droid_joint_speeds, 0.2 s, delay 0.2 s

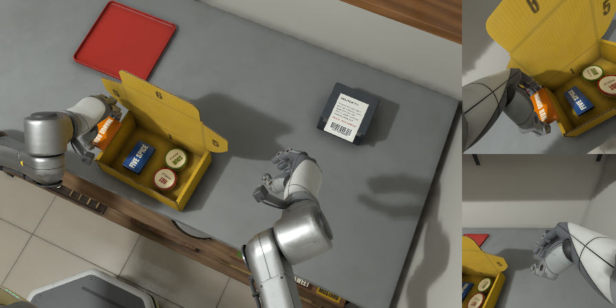R joints 63 111 -75 132 72 -23 81, 553 -394 276, 14 56 -82, 97 -25 -1, 22, tips 15 32 134, 25 70 136, 6 70 135, -11 70 131. L joints 41 19 -54 127 12 -115 65, 531 25 124, 2 7 -100, -100 8 -1, 76, tips 11 -5 134, 25 -97 136, 7 -97 135, -11 -97 131. Torso joints 749. Base. Camera 202 -469 1253, 33 16 -93, 42 -91 -1

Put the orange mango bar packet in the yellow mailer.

[0.00, -0.01, 0.00, 0.00, -0.02, -0.01, 0.02, 0.79, 0.000, 0.000, 0.000, 0.000, 0.000, 0.000, 0.000, 0.000, 0.000, 0.000, 0.000, 0.000, 0.16, -0.17, -0.18, -0.28, 0.02, 0.07, 0.21, 0.42, 0.000, 0.005, 0.000, 0.000, 0.000, 0.000, 0.000, 0.000, 0.000, 0.000, 0.000, 0.000, 0.001, 0.000, 0.000, 0.00]
